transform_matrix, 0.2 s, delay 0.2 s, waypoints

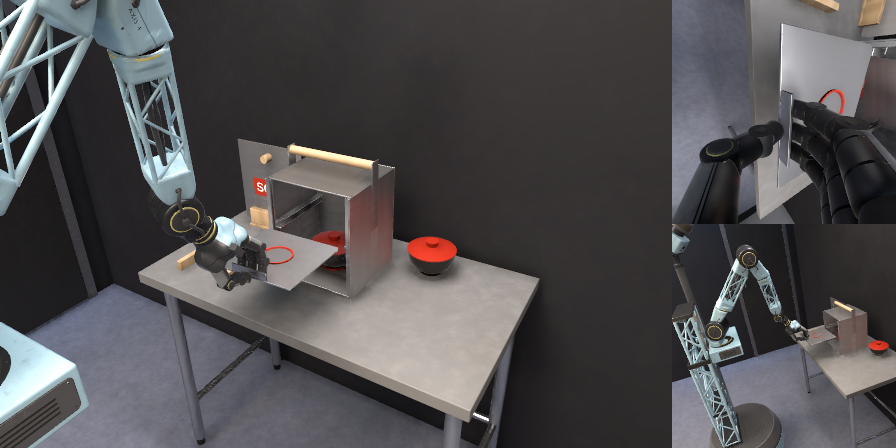R 644 2 921, 57 -1 -82, 82 -2 58, 0, tips 0 -12 175, 30 11 178, 0 11 178, -30 12 178. Base. Camera -97 -707 1561, 75 47 -46, 52 -85 -2
matrix: 0.022 0.818 0.575 0.644 1.000 -0.016 -0.014 0.002 -0.002 0.575 -0.818 0.921; gripper: 0.000; thumb: 0.000 -0.012 0.175; index: 0.030 0.011 0.178; middle: 0.000 0.011 0.178; ring: -0.030 0.012 0.178
base: 0.000 0.000 0.000

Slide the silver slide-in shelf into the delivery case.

matrix: 0.022 0.812 0.583 0.652 1.000 -0.016 -0.016 0.002 -0.003 0.583 -0.813 0.919; thumb: 0.000 0.011 0.163; index: 0.030 -0.004 0.171; middle: 0.000 -0.004 0.172; ring: -0.030 -0.003 0.171
base: -0.001 0.000 0.000
